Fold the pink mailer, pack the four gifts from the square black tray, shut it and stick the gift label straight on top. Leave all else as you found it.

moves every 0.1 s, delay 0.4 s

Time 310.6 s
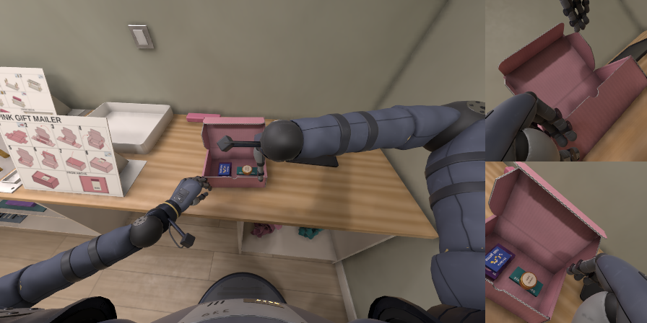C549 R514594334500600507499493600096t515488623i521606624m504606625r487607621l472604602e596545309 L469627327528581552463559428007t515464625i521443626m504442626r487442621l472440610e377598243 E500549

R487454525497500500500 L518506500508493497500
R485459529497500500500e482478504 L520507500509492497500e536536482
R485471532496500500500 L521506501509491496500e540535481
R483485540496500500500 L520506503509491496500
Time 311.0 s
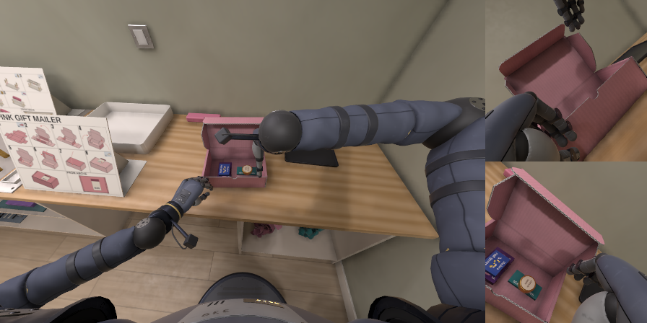C549 R512587337500600505500495600096t515488623i521606624m504606625r487607621l472604602e593540310 L472627327527578557466563430007t515464625i521443626m504442626r487442621l472440610e382606240 E500549

R481495549496500500500 L518506504509491497500
R481502553496500500500 L517507505510491498500
R482505551496500500500 L517508506510491498500
R485508538496500500500e468504507 L517507505509492498500
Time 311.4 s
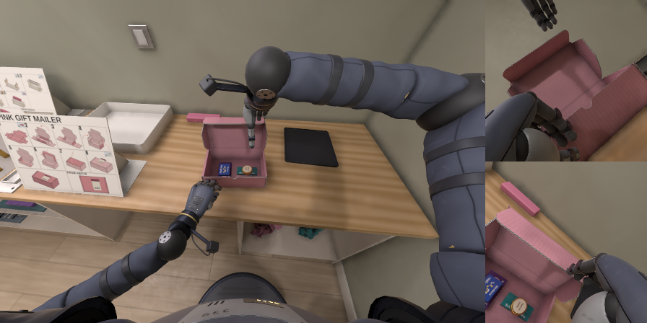C549 R506572350500600499500501600096t515488623i521606624m504606625r487607621l472604602e584534313 L480630328523568569478573435007t515464625i521443626m504442626r487442621l472440610e399621232 E500549

R489511522496500501500e478503504 L515505505507493499500
R491515510497500501500 L513504506504496499500
R491518504498500500500 L512503507
R493519499499500500500 L508502508
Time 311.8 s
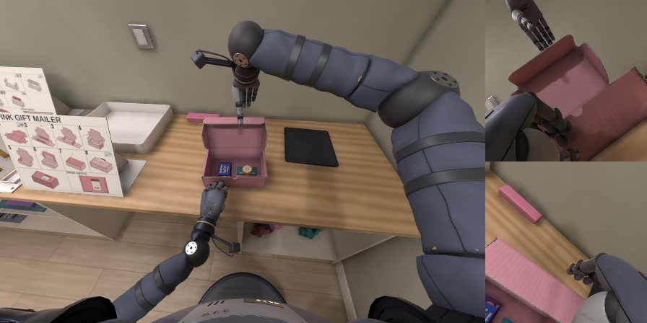C549 R499572369501600492499508600096t515488623i521606624m504606625r487607621l472604602e572536316 L486632330516559579488581443007t515464625i521443626m504442626r487442621l472440610e413628227 E500549

R496517496 L505502507
R499513493500501500500 L503501504
R501509490
R501505488
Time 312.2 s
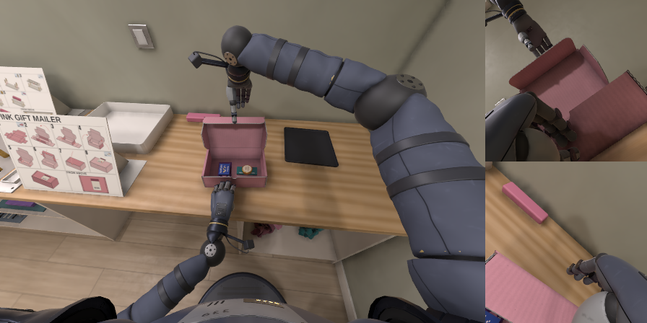C549 R494579375500599486499514599096t515488623i521606624m504606625r487607621l472604602e564539318 L492634334512553584493585448007t515464625i521443626m504442626r487442621l472440610e423632228 E500549

R501502487
R500502483
R500502477
R500505471
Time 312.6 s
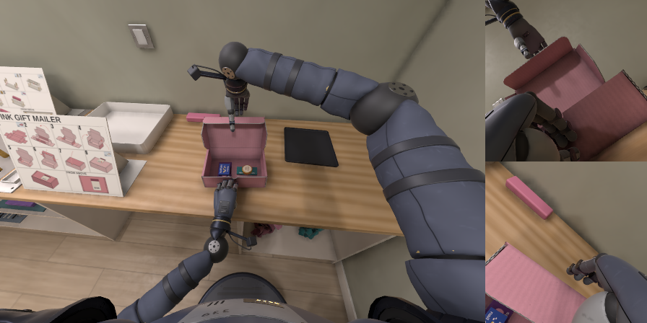C549 R493584372500599486500514599096t515488623i521606624m504606625r487607621l472604602e566541318 L494634335512553584493585448007t515464625i521443626m504442626r487442621l472440610e424632229 E500549

R500508468e512500498
R500511471500500500500
R500513477501500500500i501499500
R500515483502499500500 L500500501
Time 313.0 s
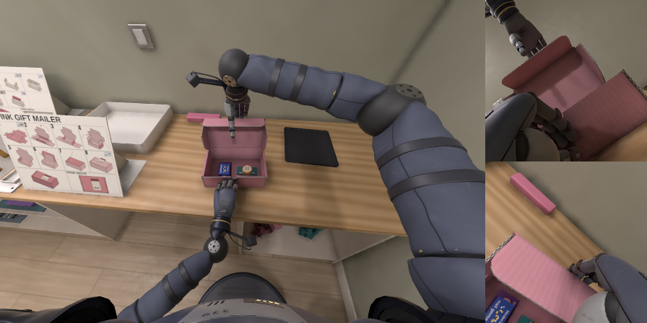C549 R493585363500599487500513599096t515488623i521606624m504606625r487607621l472604602e570542317 L494634335512553584493585448007t515464625i521443626m504442626r487442621l472440610e424632229 E500549

R500516486502499500500
R500514488502500500500 Lm499499500
R500512490502500500500
R500509494502500500500
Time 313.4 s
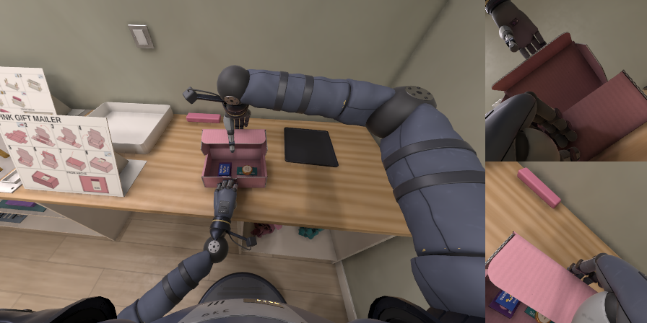C549 R493590353500599489500511599096t515488623i521606624m504607625r487607621l472604602e574543317 L494634335512553584493585448006t515464625i521443626m504442626r487442621l472440610e424632230 E500549

R500505497 L500500500m500499500
Ri500503499
Lm500498500
Rt500503501i500502499m500499500r500499500l500499500
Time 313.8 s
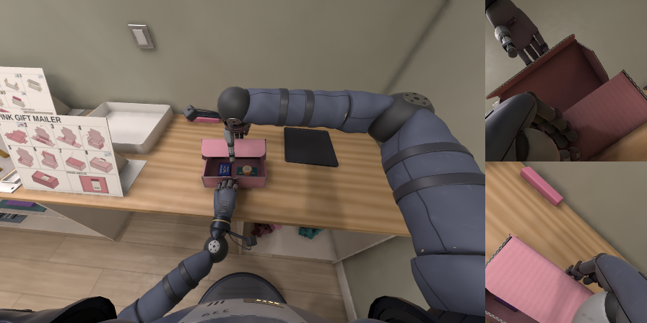C549 R493595348500600493499507600096t515488623i521604625m504606625r487607621l472604602e575546317 L494634335512553584493585448006t515464625i521443626m504443625r487442621l472440610e424632230 E500549

R500503499t500514501i500499500r500490500l501493504
R500506496501500500500t500516501m500499500r500487500l501492504
R500509495502500500500t500513500r500488500
R500511495502500500500t500511500r500502500l500493503
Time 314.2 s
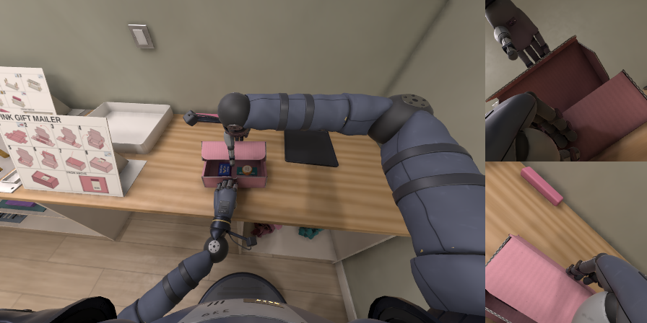C549 R493596348500600494500506600096t515488623i521606624m504607625r487607621l472604603e575546317 L494634335512553584493585448006t515464625i521443626m504442625r487442621l472440610e424632230 E500549

R500512496502500500500t500513500l500492503
R500512497502500500500t500503500i500502499m500499500r500503500l500503499
R500511498502500500500t500505500i500499501m500497501r500499500l500507497e500501500 Lm500499501
R500509499503500500500e499499500
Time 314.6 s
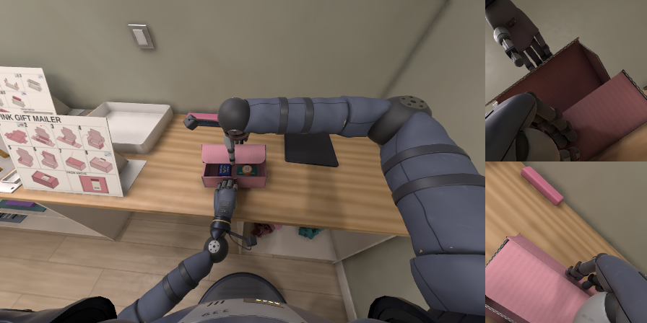C549 R493598346500600496500504600084t515504624i521601626m504606625r487596621l473596607e575547317 L494634335512553584493585448007t515464625i521443626m504442625r487442621l472440610e424632229 E500549

R500506501504500499500t500507500i500496501m500495500r500498500l500501500e497502501
R500504502504500500500e498503501 Le500498501
R500504502504500500500i500495501m500497500l500499501
R500504502505500500500t500503499i500495500m500497500r500498500l500498501
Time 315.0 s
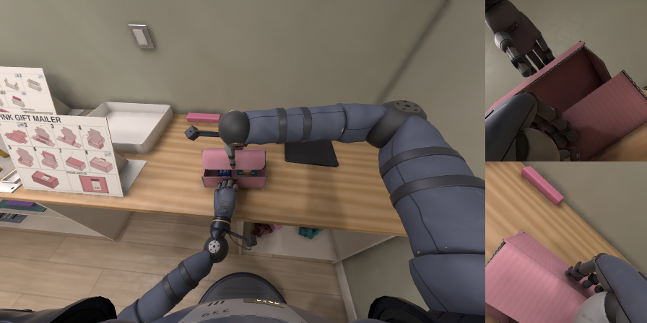C549 R493603345499600500499500600076t515512624i521602626m504604626r487599621l472597606e575548317 L494634335512553584493585448007t515464625i521443626m504442625r487442621l472440610e424632230 E500549

R500503502508500500500t500504499
R500506501511500500500m500498500
R500507500514500500500t501504500i500497500m500498500r500498500l500499501
R500508500517501500500i500497500m500498500l500498501
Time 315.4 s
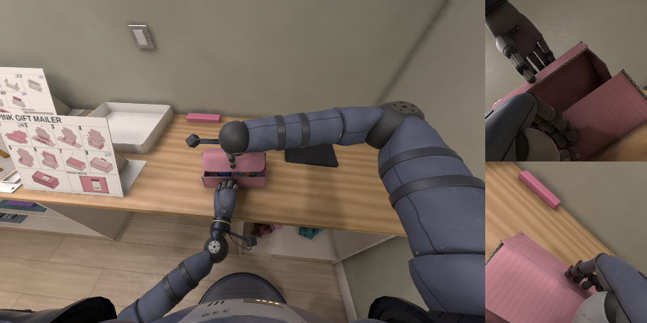C549 R493605346500600506499494600067t515517624i521598626m504600626r487597621l472597606e574549317 L494634335512553584493585448007t515464625i521443626m504442625r487442621l472440610e424632230 E500549

R500509500517501500500t500503500i500497500m500498500
R500508500516500500500t500502500i500497500m500498500r500498500l500498501e491507501 Lm501500500
R500507501514500500500t500502500m500498500e490505501
R500507501513500500500t500502500m500498500e490507501
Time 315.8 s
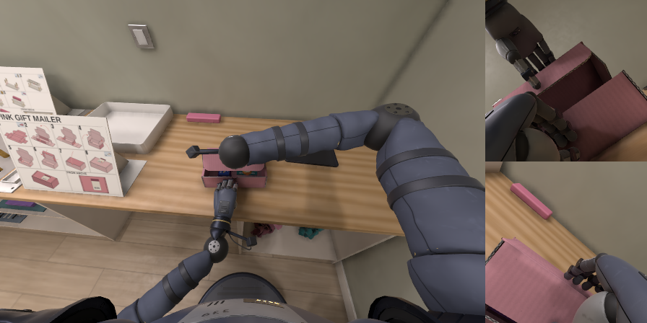C549 R493607347500597524500476597061t515520624i521595626m504597625r487595621l473594607e573552318 L494634335512553584493585448007t515464625i521443626m504442625r487442621l472440610e424632230 E500549

R500506501511500500500t500502500i500498500m500498500r500498500l500499500e492507501 Lm499500500
R500504502510500500500t500502500i500497500e493504501
R500504502507500500500m500498500l500499500e495503501 L499499499
R500506500t500502500r500498500e497505500 L497499496e497498496
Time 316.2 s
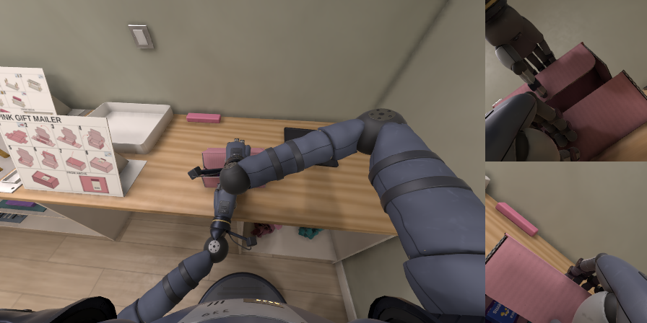C549 R493610348500589545500455589056t515523624i521593626m504595625r487593621l472592608e569555318 L494635335512553584493585448007t515464625i521443626m505442626r487442621l472440610e424632230 E500549

R500508497t500502500i500498500m500498500l500499501 L493499490e492495492
R500510495499500500500i500497500 L490497485e488492489
R500513494497500500500t500502500r500498500l500498501 L490498485
R500511495495500500500 L492498488
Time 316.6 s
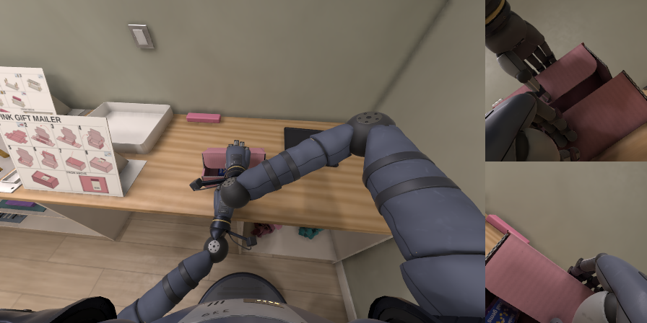C549 R493610348500583556500444583053t515524624i521591626m504593625r487591621l473591608e567556319 L493633335512553584493585448007t515464625i521443626m504442625r487442621l472440610e423632229 E500549

R500509497493500499500m500498500 L495499493
R500508498492500499500t500504499i500496500l500499500
R500506499493500500500r500498500
hold
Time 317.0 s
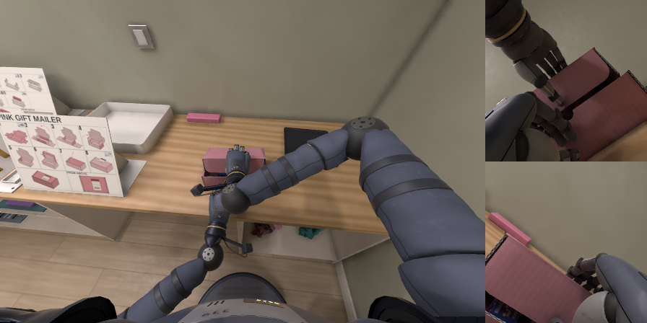C549 R493615346499584554500446584053t515524624i521591625m504592625r487590621l472589609e567559319 L490633329512553584493585448007t515464625i521443626m504442625r487442621l472440610e419630224 E500549

Rm500498500l500499500
Rr500498500
L500500500
R500500500498500500500t500501500i500499500m500499500r500499500 L491499498
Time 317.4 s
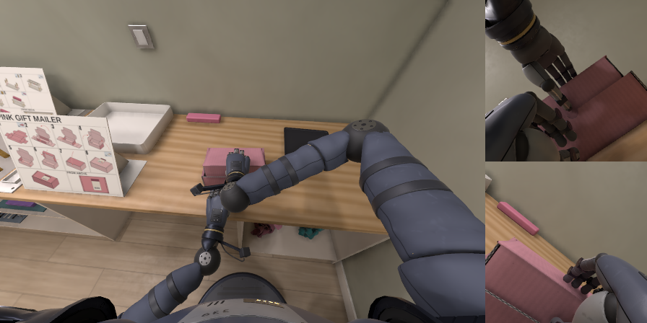C549 R493618345500589546500454589050t515525624i521589625m504591625r487588621l473588609e568560318 L489633328512553584493585448007t515464625i521443626m504442625r487442621l472440610e418630224 E500549

R500500499495500500500t500499500i500501500m500501500r500501500l500501500 L476498495
R500499498493500500500t500498500i500502500m500502500r500503500l500503500 L464497493
R500499496492500500500t500496500i500503500m500504500r500504500l500503499 L459496493
R500500495492500500500i500502500 L464494496499500501500
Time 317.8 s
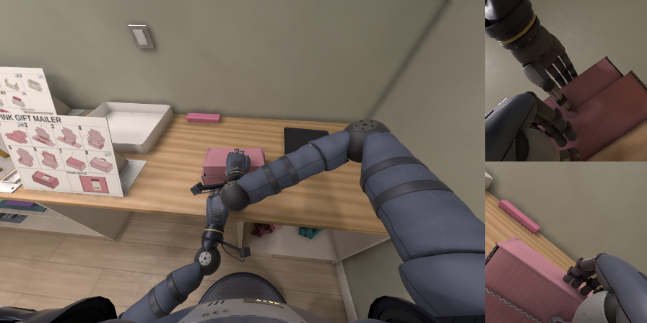C549 R493618345500589545500455589049t515526624i521589625m504590625r487587621l473587609e568560318 L487633327512553584493585448007t515464625i521443626m504442625r487442621l472440610e416629223 E500549

R500502494491500500500r500502500l500499500e503496500 L472490501497500501500
R501504494491500500500 L480486506492501502500e478487507
R500504496493500500500 L486482508486502503500e473485523
R500505498494500500500m500498500r500498500 L491480509483503504500e470481537
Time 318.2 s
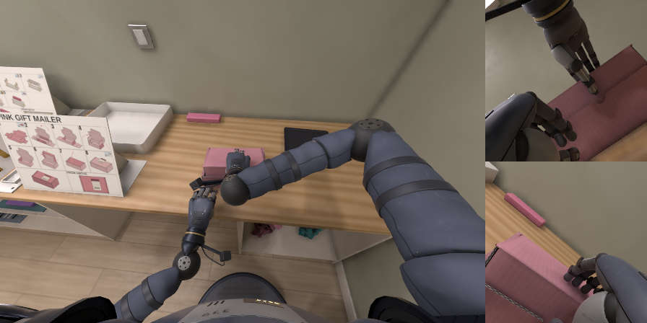C549 R493617343500594535500465594058t515522624i521594625m504595625r487591621l473587610e570559318 L472631325512553584492584447007t515464625i521443626m504442625r487442621l472440610e402621219 E500549

R500505498495500500500r500496500l499502499 L492480509481504505500
R500505498495500500500i500498500m500497500r500496500l499503499 L493480510479504505500
R500505497495500500500 L494480509477504505500
R500505498496500500500m500496500 L494480509476505505500
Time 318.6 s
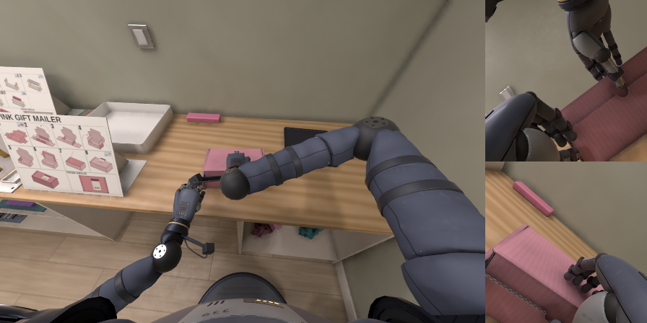C549 R493619341500597525500475597059t515522624i521594625m504596625r487591621l473585610e571558318 L465624328512568573488574434007t515464625i521443626m504442625r487442621l472440610e391614228 E500549

R500506499 L494479510475505505500
R500507499498500500500m500496501 L494477511474505505500
R501508499i500501500m500496501 L495480508479504505500
R501508500i500499500m500496501 L497487504487503503500
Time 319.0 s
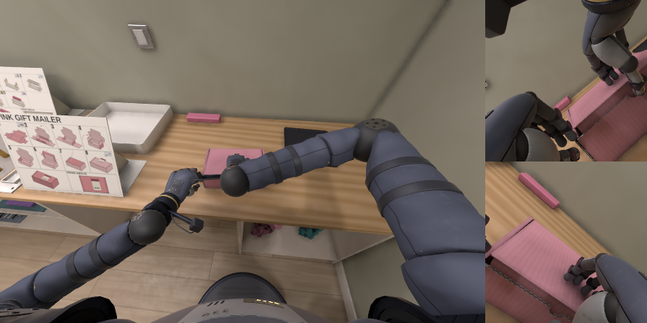C549 R493621340500598520500480598058t515522624i521593625m504596625r487587621l473584611e571559318 L462618330510586551479552417007t515464625i521443626m504442625r487442621l472440610e383607244 E500549

R500506500i500497500 L499494501493502501500
Ri500494500
R500504499
hold
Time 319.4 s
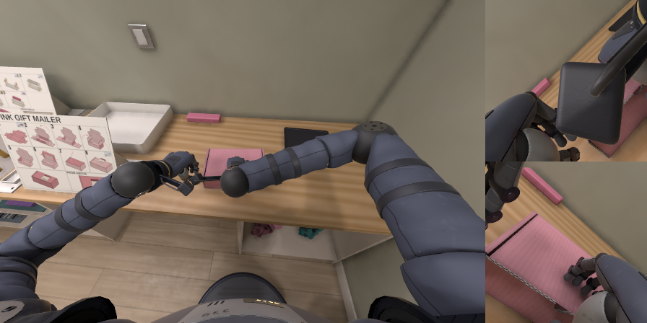C549 R493624339500598518500482598057t515522624i521593625m504594625r487587621l473584611e571561317 L459609333505598519470520407007t515464625i521443626m504442625r487442621l472440610e382596266 E500549

hold
Ri500498500
Ri500498501 L500500501500499500500
R500500500 L497497501498496500500
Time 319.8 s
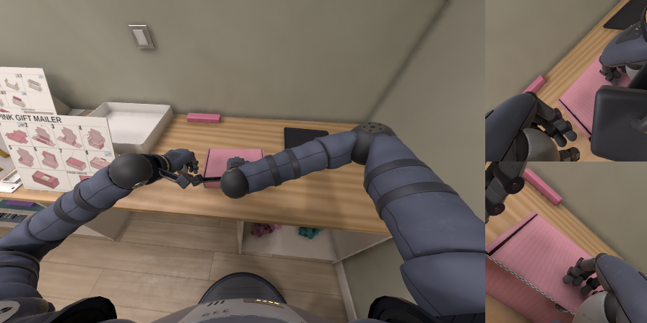C549 R493624339500598519500481598055t515522624i521588625m504595625r487587621l473584611e571561318 L459609333505598517470517406007t515464625i521443626m504442625r487442621l472440610e382595268 E500549

R501495500 L493493500496493500500
R500489502i500498500m501497500 L490490500495490501500
R500482503t500494501m500499500e503486501 L489489499494489501500
R500477505t500489501r500499500l499504499 L489488499493489501500
R502475507t500489501m500498500 L489488499493489501500
R511477504499500500500t500492500m500496500 L490489500494489501500
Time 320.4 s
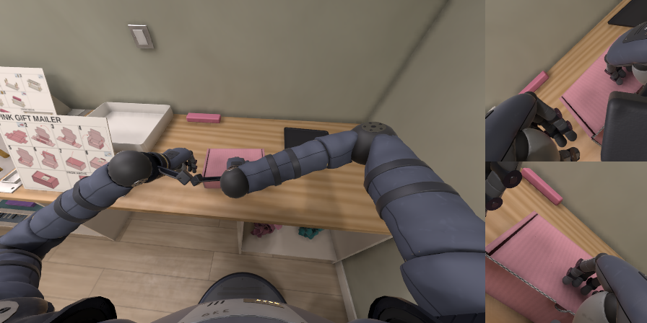C549 R494622339500598518500482598053t515522624i521586626m504592626r487587621l473584611e572560317 L457607333504599513477514404007t515464625i521443626m504442625r487442621l472440610e383594270 E500549

R524480500498500500500m500494500 L491492500495491501500
R542483495497500500500l500502499e544486487 L495495499497494501500e501498505
R557485492495500500500t500499500e559485479 L498497499e500496503
R564487490494500500500e567488469
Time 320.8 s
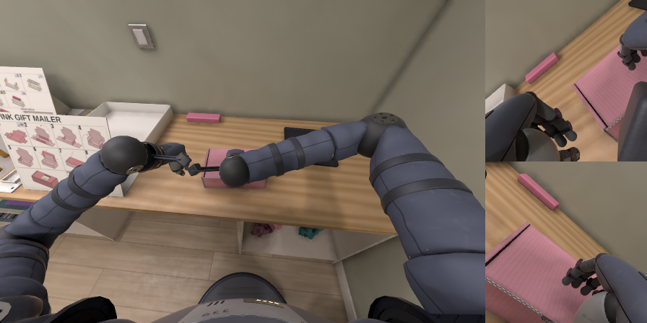C549 R494613341500599517500483599062t515511625i521586625m504591626r487586621l473587610e575554317 L452602332501600504493504400007t515464625i521443626m504442625r487442621l472440610e385592276 E500549

R565489490494500500500l500501499e564491462
R564490490494500500500l499503499e563493454
R564490490494500500500l499502499e558494447
R561492489495500500500l499502499e552498443
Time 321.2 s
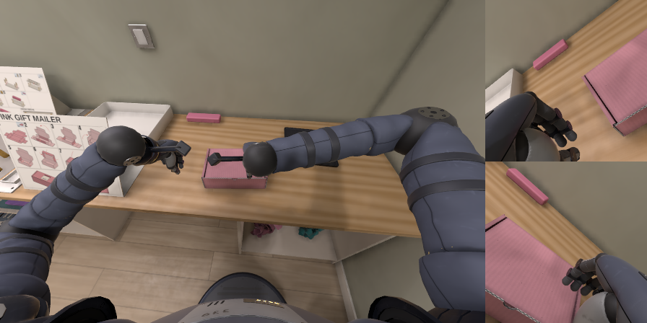C549 R514606339500599512500488599062t515509624i521586625m504586626r487586621l473586610e598548308 L450600332501600501500501400007t515464625i521443626m504442625r487442621l472440610e385591278 E500549

R553491491496500500500
R532496495l500502499
R511499499498500499500l500502499
hold
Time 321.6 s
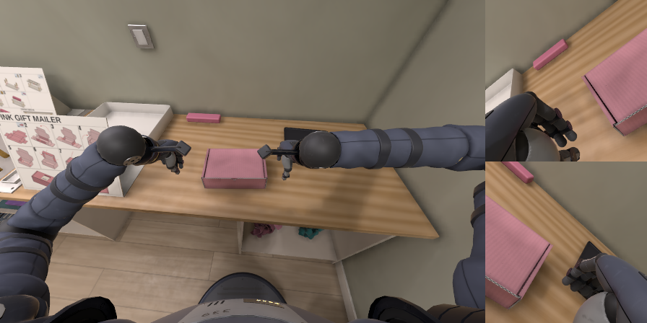C549 R541602334500600503499497600062t515508624i521586625m504585626r487586621l473584611e623546286 L450600332500600500500500400007t515464625i521443626m504442625r487442621l472440610e385591278 E500549

R498500501
Rl499505499
hold
L501499499
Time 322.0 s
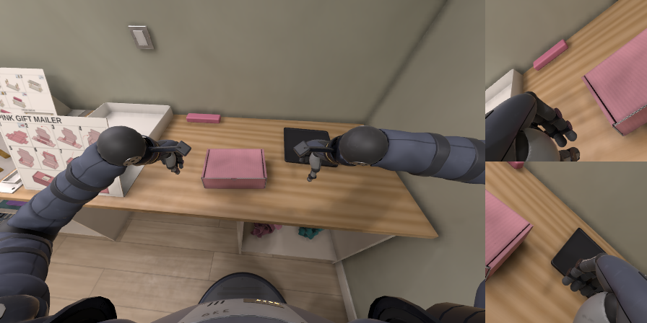C549 R553600332500600500499500600062t515508624i521586625m504585626r487586621l474582611e629547278 L450600332500600501500501400007t515464625i521443626m504442625r487442621l472440610e385591278 E500549

R500500500l499504499
Rl499504499
hold
Rl499502499
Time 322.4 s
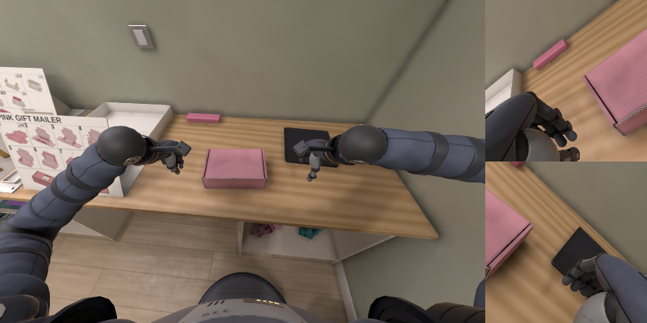C549 R552600332500600500499500600062t515508624i521586625m504585626r487586621l473585610e628547279 L450600332500600501500501400007t515464625i521443626m504442625r487442621l472440610e385591278 E500549

hold
B500500501
B500500506
B500500513
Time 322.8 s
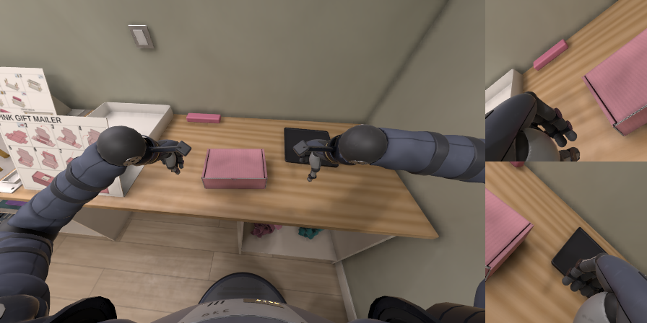C549 R552600332500600500499500600062t515508624i521586625m504585626r487586621l472590609e629547278 L450600332500600501500501400007t515464625i521443626m504442625r487442621l472440610e385591278 E500549

Rl500503499 B500500520
R499499500 B500500527
B500500533
R499500500l499503499 L499500499 B500500539
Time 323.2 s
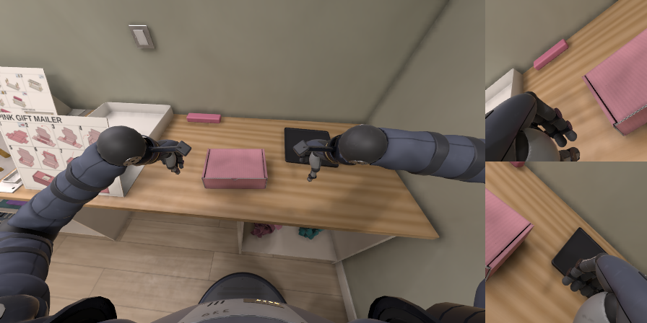C549 R552600332500600500499500600062t515508624i521586625m504585626r487586621l473587610e628547279 L450600332500600501500501400007t515464625i521443626m504442625r487442621l472440610e385591277 E500549

R499500500 B500500545
B500500551
B500500556
L499500500 B500500561
